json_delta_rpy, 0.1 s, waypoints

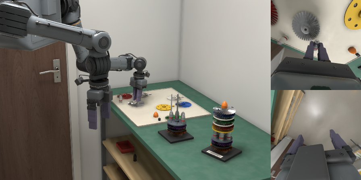R 464 -266 309, 0 0 -100, 0 -100 0, 94. L 268 603 61, -5 -9 -99, 91 -42 -1, 19. Base. Camera 1070 -1465 893, -35 88 -33, 93 37 0

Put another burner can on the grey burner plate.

{"right": {"position": {"x": -0.1, "y": 0.1, "z": -0.1}, "rotation": {"roll": 0.1, "pitch": 0.0, "yaw": 0.0}}, "left": {"position": {"x": 75.9, "y": -56.1, "z": 20.0}, "rotation": {"roll": 13.0, "pitch": -6.3, "yaw": -1.6}, "grip": 0.00}, "base": {"forward": 0.1, "left": -0.1, "turn_left": 0.0}}
